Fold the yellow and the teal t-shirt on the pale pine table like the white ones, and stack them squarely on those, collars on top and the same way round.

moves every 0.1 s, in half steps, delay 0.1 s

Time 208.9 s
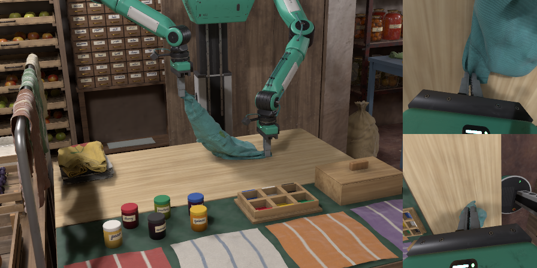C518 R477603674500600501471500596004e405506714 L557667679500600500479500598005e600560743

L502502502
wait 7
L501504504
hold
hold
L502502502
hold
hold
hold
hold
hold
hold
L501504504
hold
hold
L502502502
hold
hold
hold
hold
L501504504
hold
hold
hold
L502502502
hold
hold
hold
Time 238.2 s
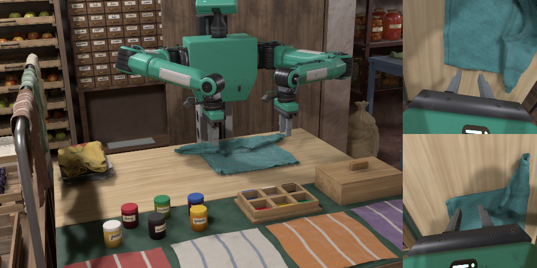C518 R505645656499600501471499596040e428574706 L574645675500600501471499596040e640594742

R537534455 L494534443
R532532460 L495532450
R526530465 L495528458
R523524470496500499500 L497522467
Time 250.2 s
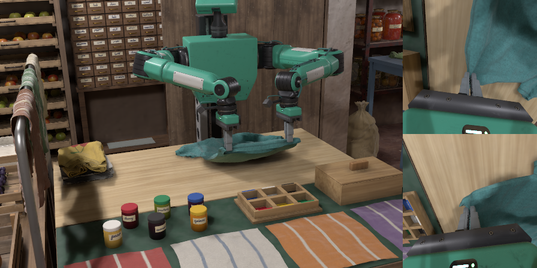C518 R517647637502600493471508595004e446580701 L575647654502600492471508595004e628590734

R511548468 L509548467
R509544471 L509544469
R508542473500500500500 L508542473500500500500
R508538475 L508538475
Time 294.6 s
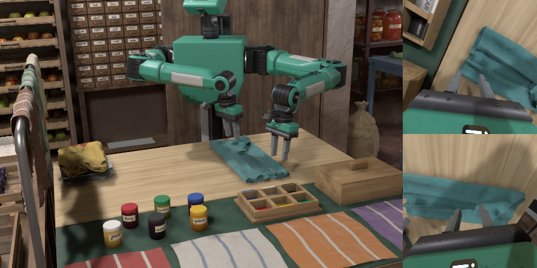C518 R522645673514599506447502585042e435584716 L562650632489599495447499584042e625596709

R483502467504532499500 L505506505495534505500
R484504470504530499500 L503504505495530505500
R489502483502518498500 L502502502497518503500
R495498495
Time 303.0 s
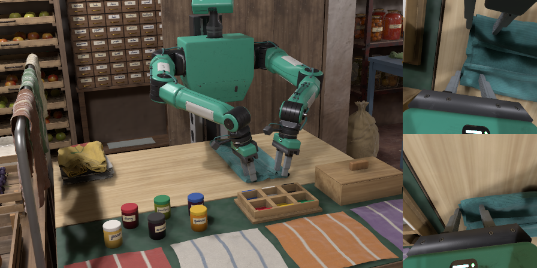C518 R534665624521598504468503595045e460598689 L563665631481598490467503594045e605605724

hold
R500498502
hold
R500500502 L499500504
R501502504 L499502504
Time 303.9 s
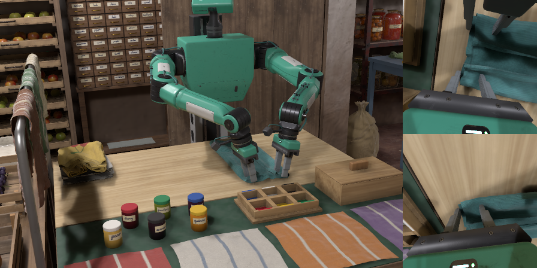C518 R535666624521598504468503595045e460599689 L563666631482598490467504594045e605606724

R502504502
hold
L500504502
R500506502
hold
L498506502
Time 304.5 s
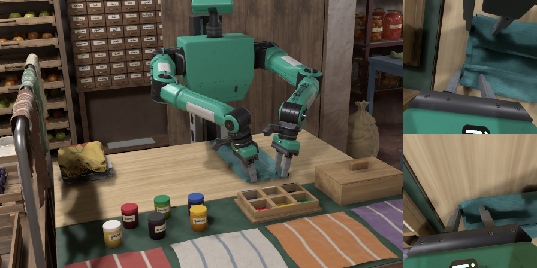C518 R535666624521598504468503595045e461599689 L562666631482598490467504594045e605606724

hold
hold
R499504504500500500490 L499504504500500500490
R498504510500500500490 L496504509500500500490
R496504516498500500490 L494506515500500500490
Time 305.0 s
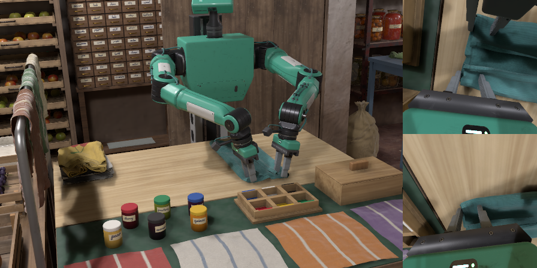C518 R535666624521598504468503595035e461599689 L562666632482598490468503595035e604606724

R493504521498500500490 L494504519498500500490
R493504521500500500490 L493504521498500500490
R495506513500500500490 L497506514500500500490
R498504508500500500490 L498506508500500500490
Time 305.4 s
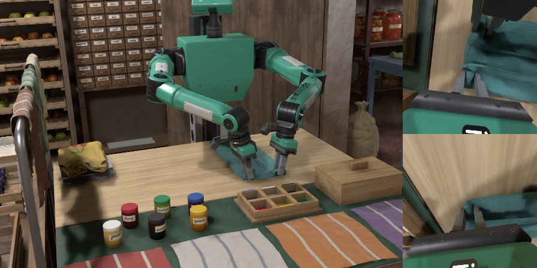C518 R534666627521598503468504595015e456599689 L561666635482598490467504594015e608606726

R499504504500500500492 L501506504500500500493
R499506504500500500495 L502504502500500500493
L502506502500500500495
R499504504
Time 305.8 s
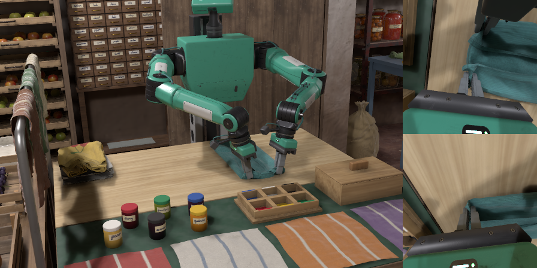C518 R534666628521598503468504595006e455599689 L561666635481598490467504594006e609606726

hold
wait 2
R499494504502500500500 L502494502
R499482504 L501482504
R499470506 L501470506
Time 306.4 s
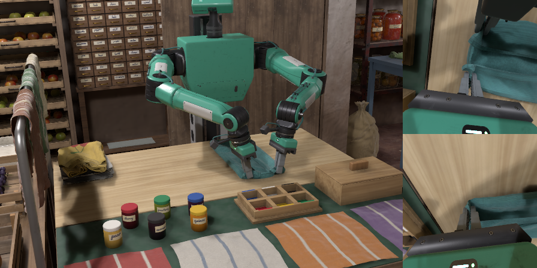C518 R533665628521598504468503595006e455598689 L561665635482598490468504595006e609606726

R498460508 L500460508
R498454510 L500454510502500500500
R497452512502500500500 L499452512
R498448516 L496450516
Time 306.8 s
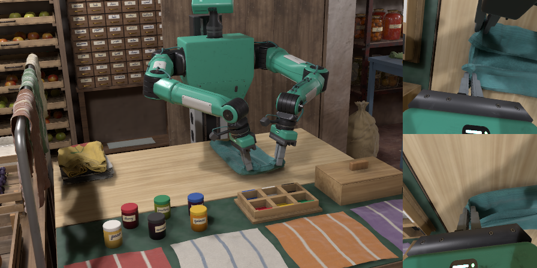C518 R533656629521598504468503595006e453593689 L561656637481598491468503595006e611602726

R498446520502500500500 L495446521502500500500
R494444525 L494444525e510474502
R492440527502500500500 L493440529502498500500e512472503
R491440533 L492440533502500502500e516470504
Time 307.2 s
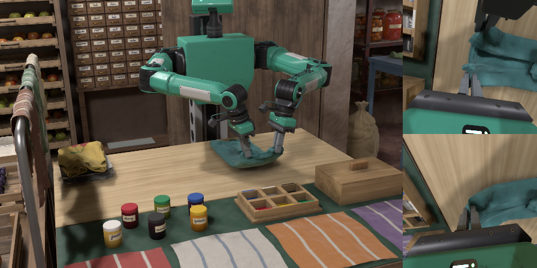C518 R532646633521598505468502595006e450589689 L560646641481598491467502595006e614598727

R490442537504500501500 L492442537503500503500
R489444541 L491442541
R488444544 L485444546502500500500
R485450550502500500500 L487452550502500500500
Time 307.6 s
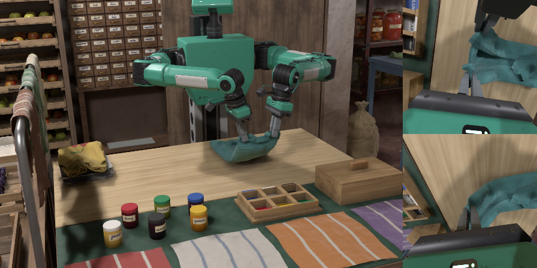C518 R530633641520598507468500595006e442581690 L557633649480598493467501594006e620591730

R484458552 L484458554
R484464554 L485464556502500500500
R483470558e467476509 L485470558
R483478558e467482509 L485480558
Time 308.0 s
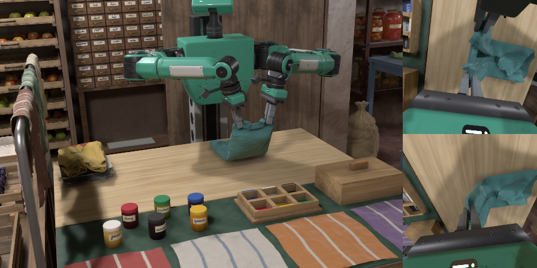C518 R527626651520598507468500595006e436578692 L554626659480598493467500595006e624589732

R485488556502500500500 L483488556
R487496550 L484494552502500500500
R487498546 L487498548
R486498544502500500500 L488498544504500501500
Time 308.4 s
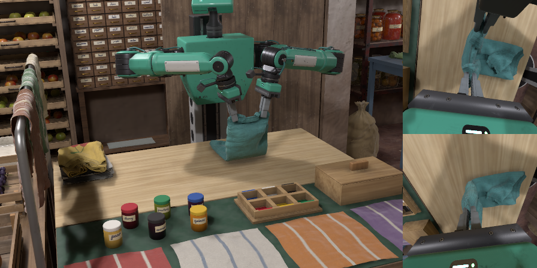C518 R523624663520598508468499595006e427575694 L551624671480598494467499595006e629588735

R488498542 L489498541e509498506
R490498535502500500500 L490498535
R491498529 L493498529
R494498517 L496498518
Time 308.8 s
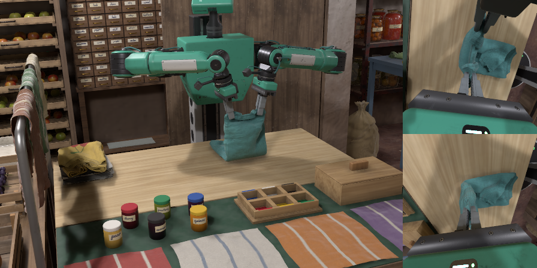C518 R521624670520598508468498595006e424575695 L549624678480598495467498594006e631587737

hold
R502498502502498500500
hold
hold
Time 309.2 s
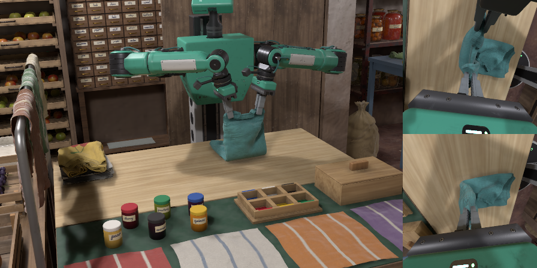C518 R521624671519598510467497594006e423575695 L548624679480598495467498594006e632587737

hold
R495500513 L496500516
R492502525 L494500527502502500500
R490502537500500502500 L490502537
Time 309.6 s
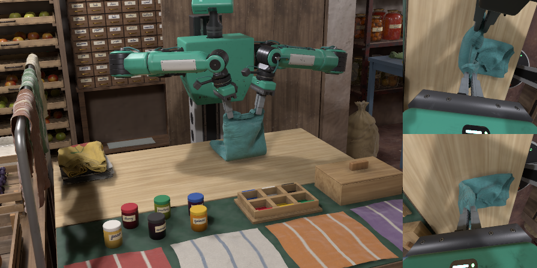C518 R520624673519598509467497594006e421575696 L548624682480598496468498595006e632588737

R488504542 L489506541
R485510546 L487510546502500502500
R485514548502500500500e480500508 L487514550
R484520552 L484520552502500500500
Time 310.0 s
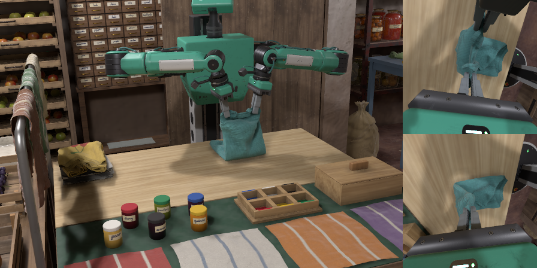C518 R517626681518598509467497595006e418575697 L545626689479598496468497595006e634589738

R484528554502500500500 L484528554502500500500
R484538554 L484536554504500501500e511518507
R486542552504500501500 L486542554e509518506
R487544550 L487546550
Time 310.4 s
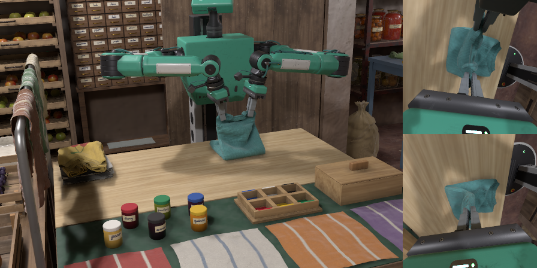C518 R513634693518598511468496594006e412578699 L541634701479598498468495595006e636593740

R487548546 L487548546502502500500
R486548542502500500500 L488548544504502501500
R487548540 L491550541
R490548535502500502500e494518499 L492548535
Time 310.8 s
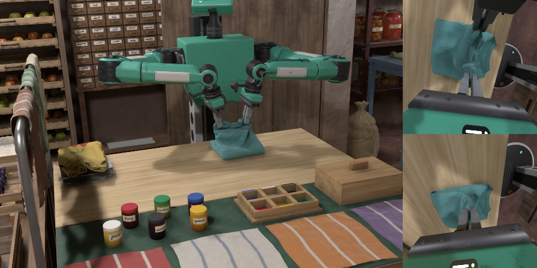C518 R511643700518598512468494594006e410582699 L539643709478598500469494595006e637597741

R491546531e500516498 L493546531
R494540525502500500500e496516499 L494540525
R493538521 L495538521
R494532515 L494532517
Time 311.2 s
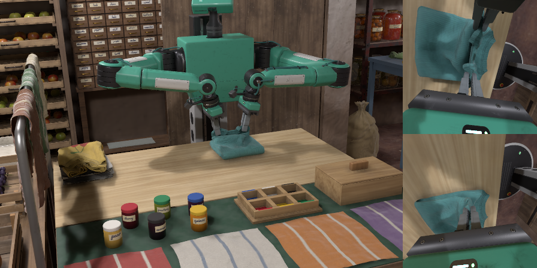C518 R509653706517598513468493594006e409586699 L537653715478598500469493595006e637602742

R497526514 L495526513
R498514508 L498514510
R499502504
hold
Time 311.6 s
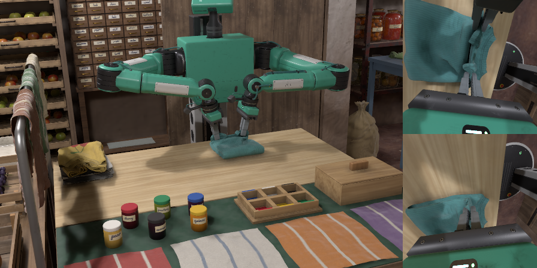C518 R509657708517598513468493594006e408589699 L536657717478598500469493595006e637606742

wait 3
L500498500
L500500500
hold
hold
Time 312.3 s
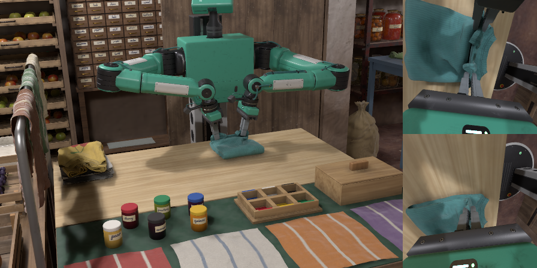C518 R509657708517598513468493594006e408589699 L536657717478598500469493595006e637606742

hold
R502500498508498502536 L502498498509500504536
R503500495515496506500 L503500495517500506500
R503500495521496507500 L503500495523500507500
R502500500521498507500 L500500502523502509500
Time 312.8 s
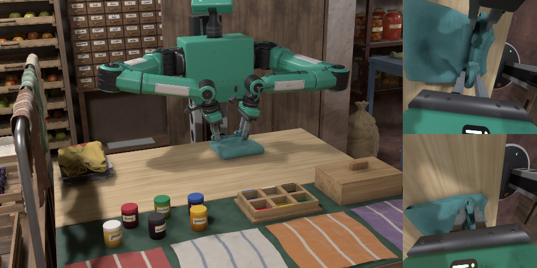C518 R509658707514597520466485593041e411590698 L537658716476597508469485594042e637608742

R498500510517498506500 L496498509517502508500
R496500520513498505500 L494500519513502505500
R490500535510500502500 L490500535510500502500
R485502548508500502500 L487500546508500502500
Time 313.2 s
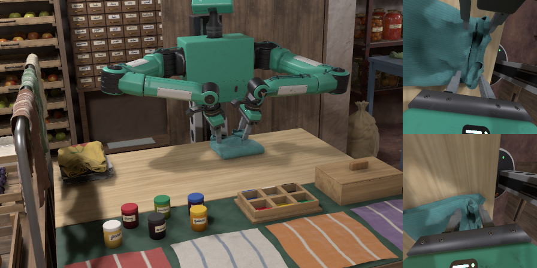C518 R509658709511594531466474590042e412591697 L536658717471594519472473592042e637610743

R481500555508498502500 L483500556506500501500e498502500
R482498553507498504500 L483498556506502501500
R486492542e489490504 L486492542
R491482531e495486503 L491482529
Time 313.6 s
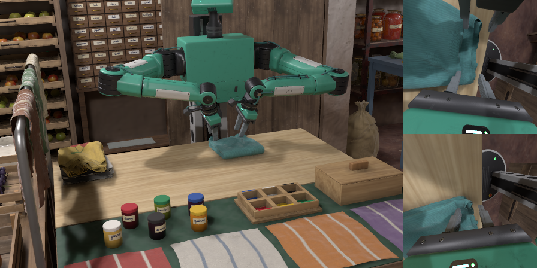C518 R505658719509593537465468588042e409592699 L533658728470593524472468591042e637611743

R496464518496500499500 L496464518498500500500
R498452508494502499500 L502450509495498497500
R506452493490502500500 L516446502491498494500
R515462481485500503500 L534450495488500489500
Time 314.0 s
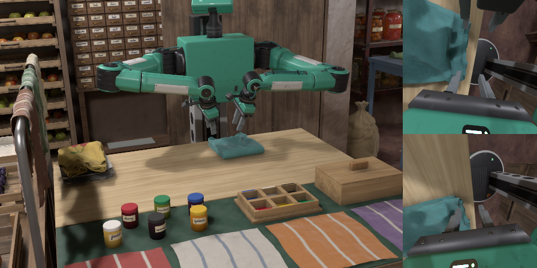C518 R504651723509593534466471589042e408587700 L532650732472593522472470591042e637605742

R526470467481500502500 L558454491489500487500
R534476459481500502500 L574456488489500487500
R537480453483500504500 L584458484486500489500
R538484451483500504500e547474484 L586462483486500489500
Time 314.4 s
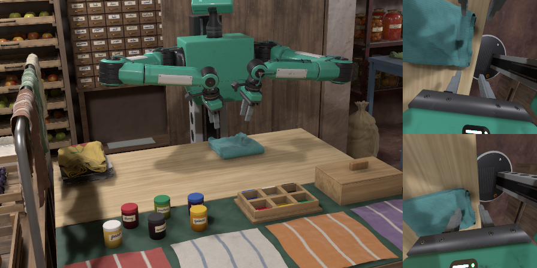C518 R509645715508597522467482592042e415581697 L545641729480597513469481593042e645596748

R535490455483500502500 L583466478491500488500
R531496462485500503500 L576468472492500488500
R530500466489500504500 L572470465494500488500
R530502468491500504500 L573472457494498490500
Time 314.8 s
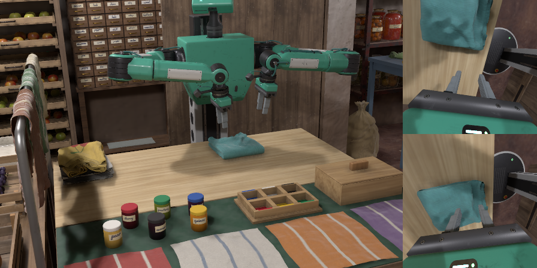C518 R516643707506599512467490594042e421578695 L560635725487599507468489594042e652592755

R529506470491500504500 L573476451496498491500e520482527
R529508472491500504500 L573478443496498491500e516480522
R529508474491500504500 L570480438496498491500
R526512475491500502500 L568480434495498493500
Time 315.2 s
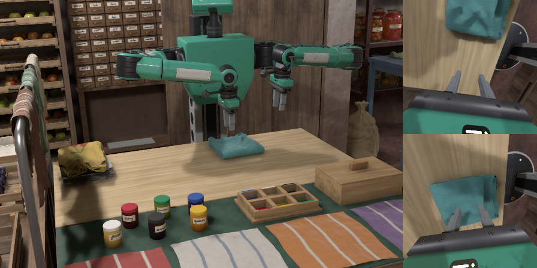C518 R523645699502600506467495594042e432577692 L577629713494600503466495594042e657588762

R526514475491500502500 L567482431495500493500
R523516479493500503500e534498493 L562486436495500493500
R515510487 L538492459497500493500
R505502497 L514496485
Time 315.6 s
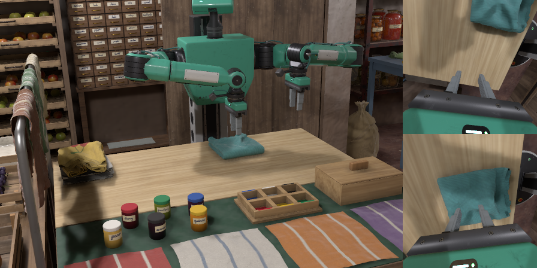C518 R528648695500600501467499595042e437577691 L590626701498600501466498594042e657587763

R497498503498500500500
L495498503498500500500
L497498503
hold
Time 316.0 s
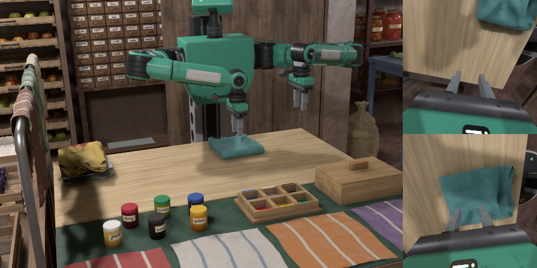C518 R529648694500600500467500595042e438577691 L592626699499600501466499594042e657587763

hold
R498500502 L496498501
R496500499
hold
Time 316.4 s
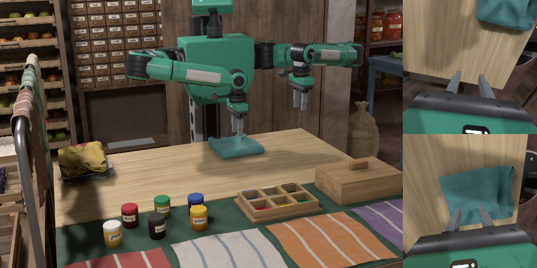C518 R529648694500600500467500595042e438577691 L592626699499600500466499594042e657587763

hold
hold
R499504504500500500538
R499512504
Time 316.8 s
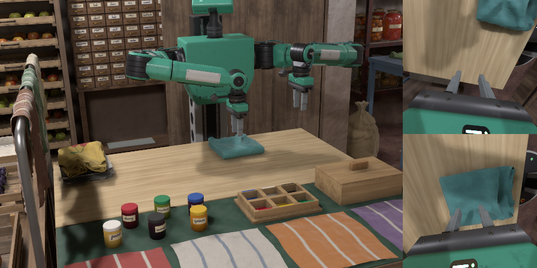C518 R529649694500600500467500595054e438577691 L592626699499600500466499594042e657587763

R499522504
R498526502
R497530503
R499532504
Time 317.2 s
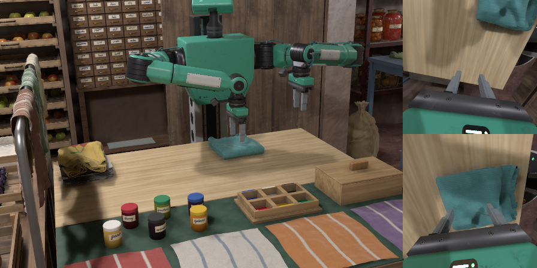C518 R529653694500600500467500595080e439579691 L592626699499600500466499594042e657587763

R500532502
R498530502
R498524502
R500516502
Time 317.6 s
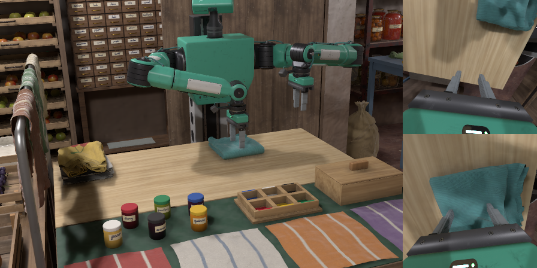C518 R529661694500600500467500595080e439584690 L592626699499600500466499594042e657587763

R500506502
hold
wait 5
R498500502
R498502502
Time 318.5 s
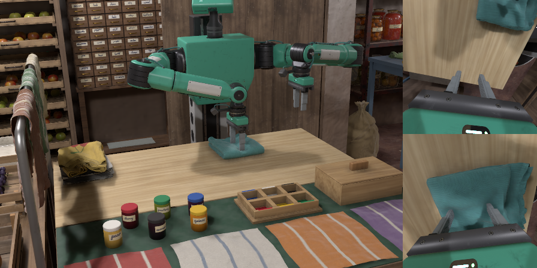C518 R529662694500600500467500595080e439585690 L592626699499600500466499594042e657587763

hold
hold
R500500502
R500502502
hold
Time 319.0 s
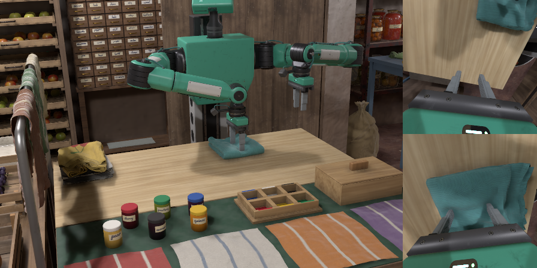C518 R529662694500600500467500595080e439585690 L592626699499600500466499594042e657587763

hold
hold
R498500502
R498502502
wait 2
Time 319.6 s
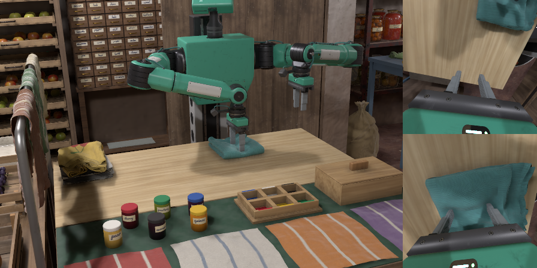C518 R529663694500600500467500595080e439585690 L592626699499600500466499594042e657587763

R500500500
hold
hold
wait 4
R498500502502500500500
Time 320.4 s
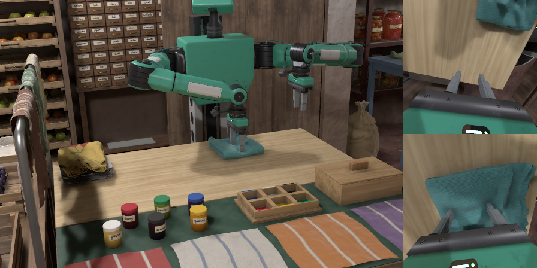C518 R529663694500600500467500595080e440585690 L592626699499600500466499594042e657587763

R498502502504500501500
R500502502504500501500
R500500502504502501500
R500500502504502501500
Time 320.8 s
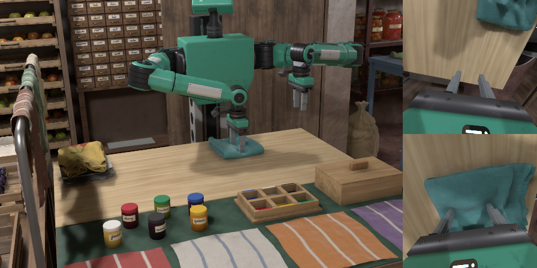C518 R529664694499600502468498595080e440586690 L592626699499600500466499594042e657587763

R500502502504500501500
R500502502504500501500
R498500502504500501500
R498500502504500501500
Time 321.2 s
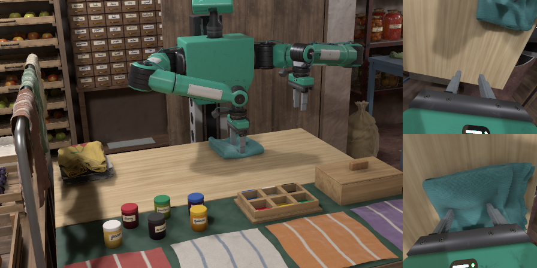C518 R529664694498600505468495595080e440587690 L592626699499600500466499594042e657587763

hold
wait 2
R500502502
hold
hold
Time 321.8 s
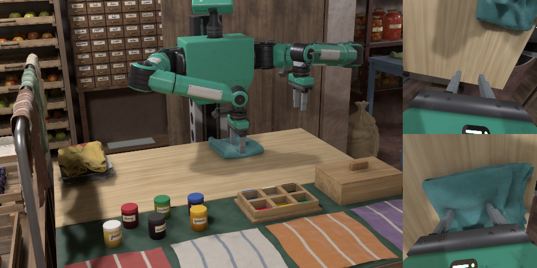C518 R529664694498600506468493595080e440587690 L592626699499600500466499594042e657587763

R498500502
hold
hold
R498502502
hold
hold
hold
L498498502
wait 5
R486502497
R471502493502500500500
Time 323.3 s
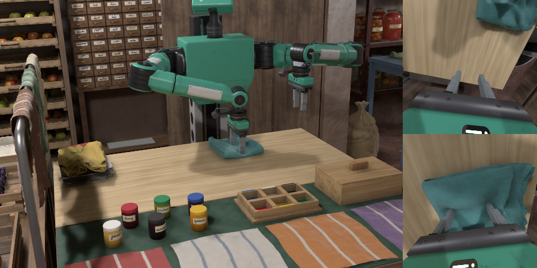C518 R529665694498600506468493595080e440587690 L592626699499600500466499594042e657587763

R459502489
R454502487
R452502487
R450502487
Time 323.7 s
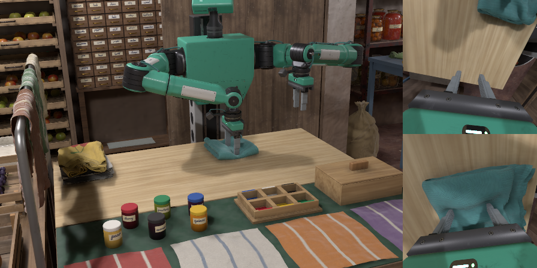C518 R522665692498600507468493594080e434588691 L592626699499600500466499594042e657587763

R446502486
R444502485
R440502486
R438502486502502502500
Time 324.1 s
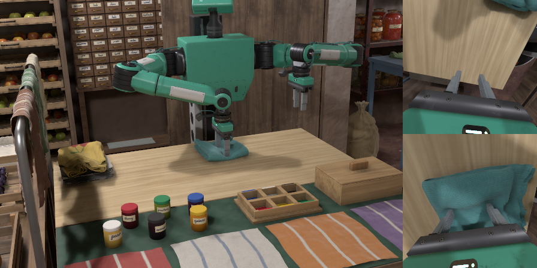C518 R512665689498600507468493594080e424588693 L592626699499600500466499594042e657587763

R435502487
R433502487
R431502488
R430502490
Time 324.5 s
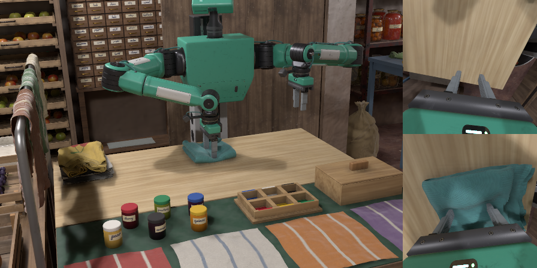C518 R500665686498600507469493595080e412588698 L592626699499600500466499594042e657587763

R428502490
R428502490
R428502492502502500500
R426502491
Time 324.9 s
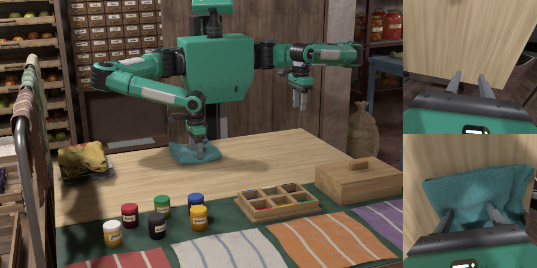C518 R484665683498600507469493595080e397589706 L591626699499600500466499594042e657587763

R426502491
R430502492500502502500
R432502493 L500498502
R431502495
